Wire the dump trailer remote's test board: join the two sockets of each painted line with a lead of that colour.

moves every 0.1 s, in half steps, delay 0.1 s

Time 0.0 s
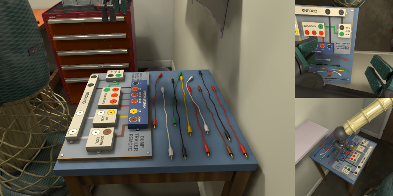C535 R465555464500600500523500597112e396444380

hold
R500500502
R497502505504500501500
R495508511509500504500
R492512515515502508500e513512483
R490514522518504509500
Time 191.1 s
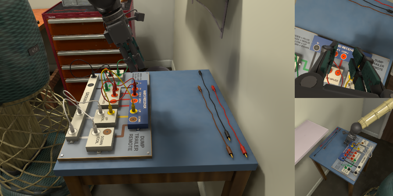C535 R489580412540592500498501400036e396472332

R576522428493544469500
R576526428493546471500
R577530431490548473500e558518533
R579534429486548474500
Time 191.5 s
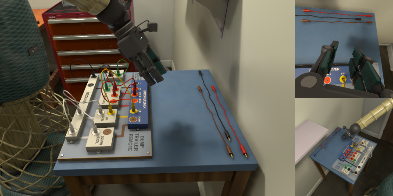C535 R505585396555581481465501406036e403473337

R581536432483550475500
R582536434483554477500
R584538434481556479500
R584540436478556482500
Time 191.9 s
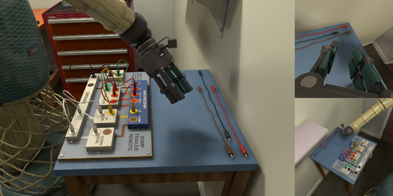C535 R522592381555568451433501426036e422480349

R581542440475554484500
R578546443475554485500
R575550447474556487500
R569552453471554491500
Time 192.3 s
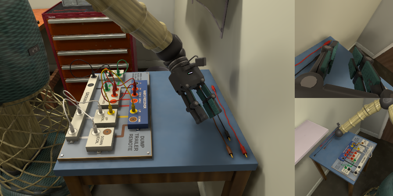C535 R540601367535552422409501459036e443497366

R556550465473546493500
R539544477479534495500
R522534487484524498500
R511524497488514499500
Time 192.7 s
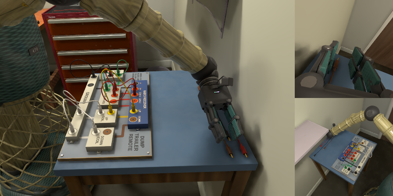C535 R550611359510537408401500489036e456518379

hold
R500504502498502500500
hold
hold
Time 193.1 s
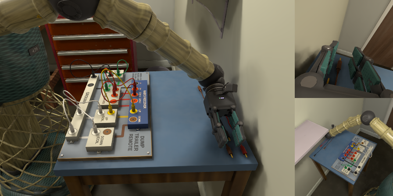C535 R551613359506534406400500494036e458521381

hold
hold
R500502502500500500485
R501506504500498500500
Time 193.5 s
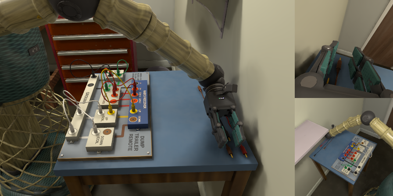C535 R551613359506534406400500494036e458521381

R500510506
R500510506
R501510504
R501510502
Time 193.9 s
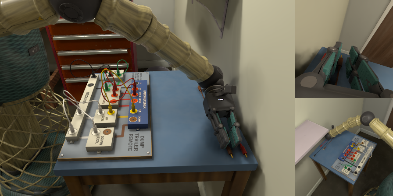C535 R552616360506534406400500493021e458523382

R500510500
R500510500
R500510502
R500510502
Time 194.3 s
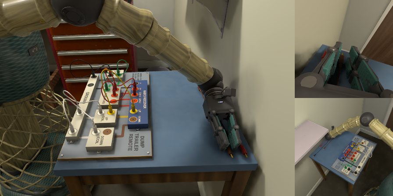C535 R552617360506533406400500493021e459524382

R500500500
hold
hold
hold
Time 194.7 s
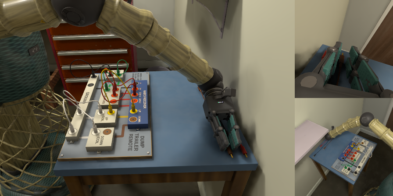C535 R552617360506533406400500493021e459524382

R500500502
hold
R500500502500500500479
hold
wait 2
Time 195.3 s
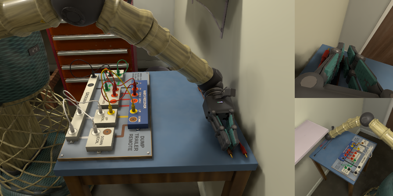C535 R552618360506533406400500493010e459524382

hold
hold
R490484498508494500500
R478468497518488502500
R457448500530484505500
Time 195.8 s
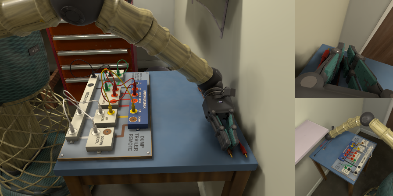C535 R550616360509537407400500490010e455517378

R439444505541480508500
R425444512549478510500
R417448519550480513500
R414452524550482514500
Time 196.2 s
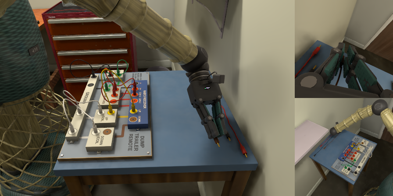C535 R537604362520563425403500474010e437497354

R413458528551482517500
R412460532553484519500
R412460532552486521500
R411462534552486523500
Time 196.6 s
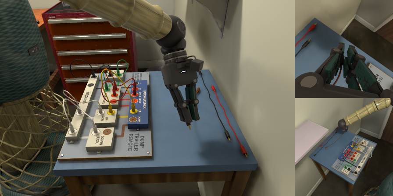C535 R518595369519588456407501462010e415491331

R411466536551488525500
R413472536551490527500
R413484536550492529500
R420514530550492529500
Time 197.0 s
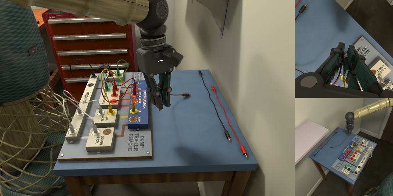C535 R499588377505600493411501454010e399498314

R431544522549492529500
R452566511540494522500
R472570503527496515500e496568468
R485554501514498510500e502548482
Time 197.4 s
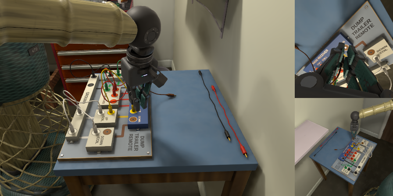C535 R486597381488596524413501450010e395513304

R492534498507500506500
R496516499
hold
hold
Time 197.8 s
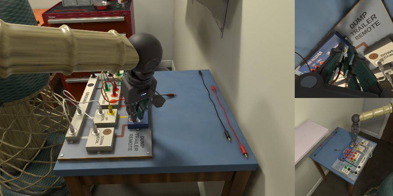C535 R484604380484595528414501450010e395516303

hold
hold
hold
hold
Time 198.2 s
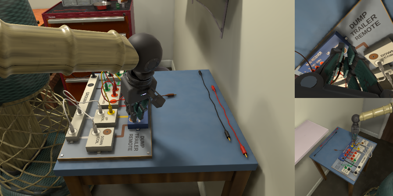C535 R484604380484595528414501450010e395516303

hold
hold
hold
hold
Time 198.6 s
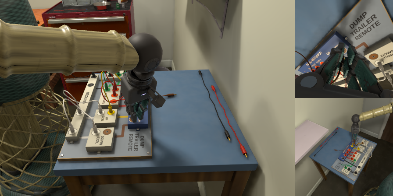C535 R484604380484595528414501450010e395516303

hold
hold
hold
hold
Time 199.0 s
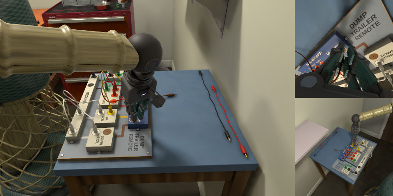C535 R484604380484595528414501450010e395516303

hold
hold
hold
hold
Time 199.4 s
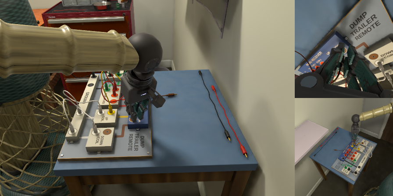C535 R484604380484595528414501450010e395516303

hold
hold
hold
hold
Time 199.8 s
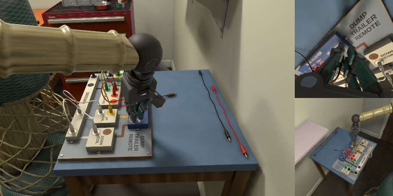C535 R484604380484595528414501450010e395516303

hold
R501504502
R501508502
R501510502
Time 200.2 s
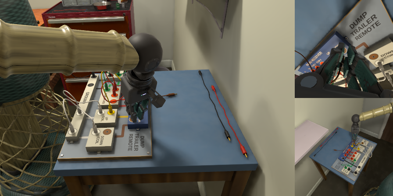C535 R484604381484595528414501450010e395516303

R501510502
R500510502
R500512500
R500512500
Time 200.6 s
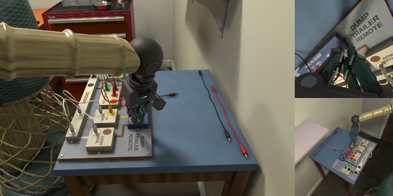C535 R485607381484595528414501450010e396517303

R500512500
R500512500
R500512500
R498514500
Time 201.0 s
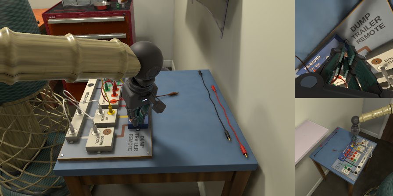C535 R485609381484594529414501450010e397518303

R498516500
R498516500
R500520500
R500526500
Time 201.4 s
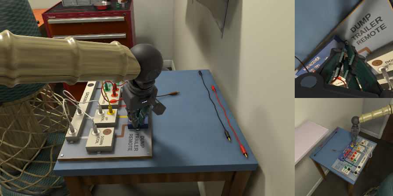C535 R485610381484594530413501450010e397519303

R500502500498500500500
hold
hold
hold
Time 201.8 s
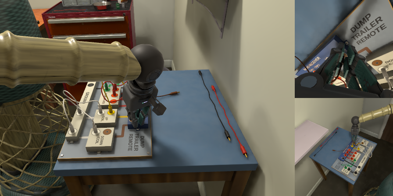C535 R485610381484594530413501450010e397519303

hold
hold
hold
hold
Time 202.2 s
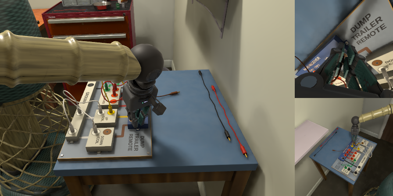C535 R485610381484594529413501450010e397519303

R500500500500500500500
hold
hold
hold
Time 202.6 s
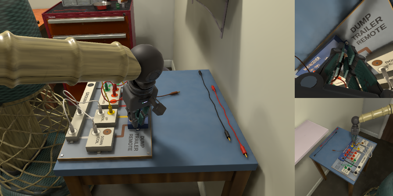C535 R485610381484594530413501450010e397519303

R500500500500500500510
hold
hold
hold
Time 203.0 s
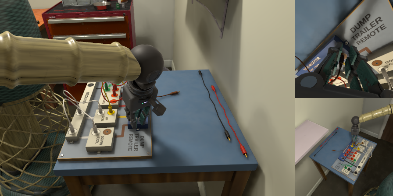C535 R485610381484594530413501450020e397519303

R500496502498500500500
R502480499494498499500
R507458496493494496500
R515428499488488491500
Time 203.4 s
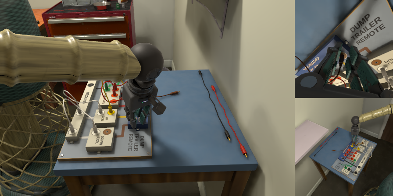C535 R485607380484595527414501449020e396516304

R522408510479480485500
R526404527470472478500
R529414542464466472500
R530436553463462466500e522430553
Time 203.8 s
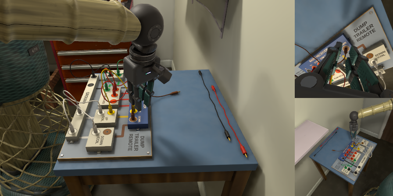C535 R490588383494599509424501435020e399500312

R531460559464462462516e524442551
R531486565467462459500
R534504570471462458500
R536520573477460459500
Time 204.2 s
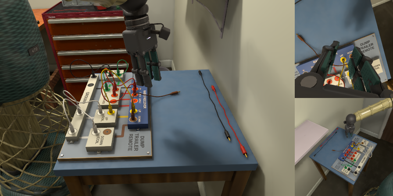C535 R497581396524596485446500416036e405489323

R536532573482460458500
R536542571485458459500e541514527
R536546569491456463500
R537552567494454466500
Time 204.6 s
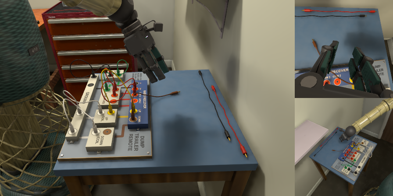C535 R505588412555582485474500403036e414491330

R535556564498452468500
R536562563501452471500
R535566558504452474500
R530568545505456479500
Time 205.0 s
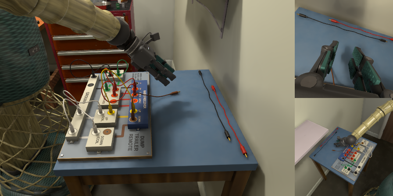C535 R514600426574567506509499400036e422505329

R523562532504464484500
R514548520502476490500
R508534510503484495500
R503520503
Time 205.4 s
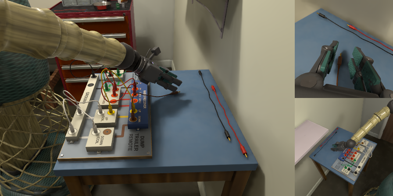C535 R518611432577559525531499405036e425519325

hold
hold
hold
R500502500500498500489
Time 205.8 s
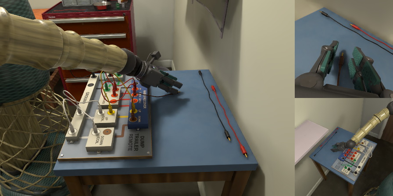C535 R518613432576559527533500406036e425520324

R502508500
R502510500500496500500
R502510500
R500510500
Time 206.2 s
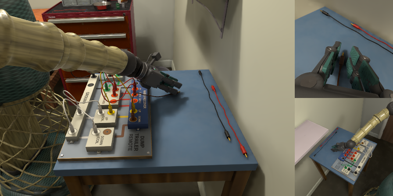C535 R519614432576559529535500406025e425521324

R500512500
R500512500
R500512500
R500500500
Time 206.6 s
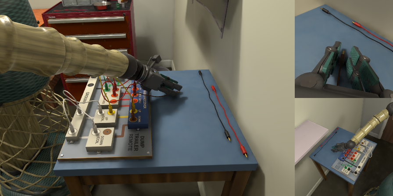C535 R519617432576558529535500406025e426523324

hold
hold
hold
hold
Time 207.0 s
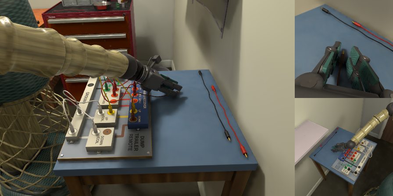C535 R519617432576558529535500406025e426523324

hold
R500500502500500500475
hold
hold
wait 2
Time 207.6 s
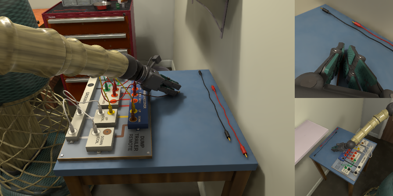C535 R519617432576558529535500406010e426523324

hold
R497480497499502504500
R491458494496508509500
R478436488494512517500
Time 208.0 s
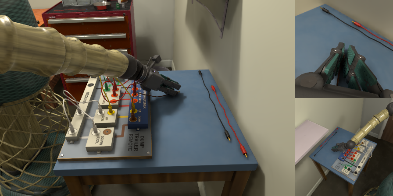C535 R519614432575560528534500406010e425517325

R468422480492516523500
R459418467492518525500
R450422461491516527500
R445430455493516527500
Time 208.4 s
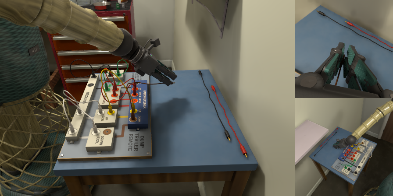C535 R511598426567572516523500403010e415489332

R440438450495514530500
R437444445495514530500
R436448443494512532500e426448490
R433454438493512535500e431476470
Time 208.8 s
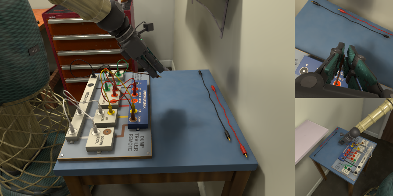C535 R498585415552585507513500401010e398472333

R430458433494510540500
R429466429497508547500
R430476425497508553500
R439494423496504559500
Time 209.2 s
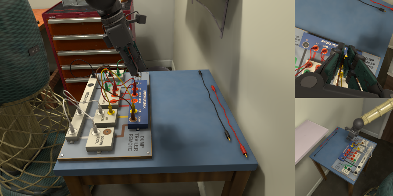C535 R482577401525597502506501400010e386474324

R447512423495502563500
R459534426496500565500
R468554428496498565500
R477576436495496561500
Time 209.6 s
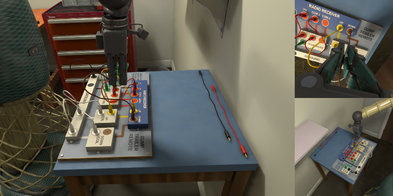C535 R472581384481598500504501400010e392482321

R484590447495494554500
R491588463494494542500
R496578476495494530500
R499554487498496518500
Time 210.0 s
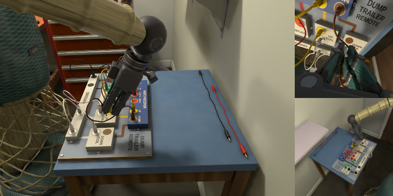C535 R469599374447585496508501400010e409493325

R500534494498498508500
R499516498500498502500
hold
R500500500500500500500
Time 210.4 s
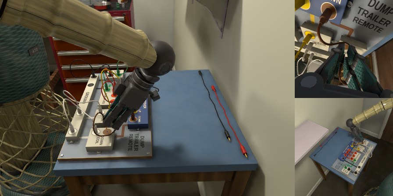C535 R468605373442581495510501400010e412495326

hold
hold
R500504502
R501508502
R502510500
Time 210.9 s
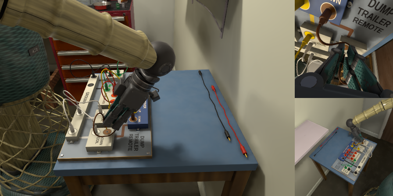C535 R469606373442581495509501400010e413496326

R500510500
R500510500
R500512502
R500512502
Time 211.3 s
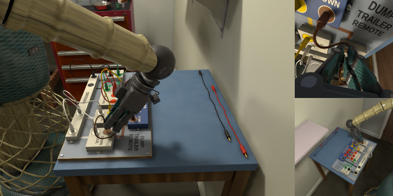C535 R469608373442581495509501400010e414497326

R500512502
R500512502
R500514502
R500516502
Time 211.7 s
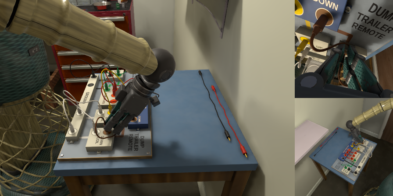C535 R469610373442581495510500400010e415498326

R500516502
R500518502
R500522502
R500500500500500498500
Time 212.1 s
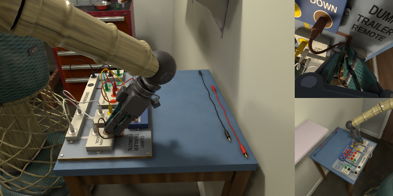C535 R469611373440580494510500400010e416499327

R500500500
hold
hold
hold
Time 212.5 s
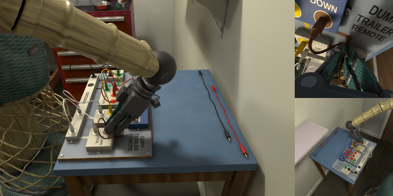C535 R469611373441581494510500400010e415499326

hold
R500500502500502498510
hold
R500500500500500498500
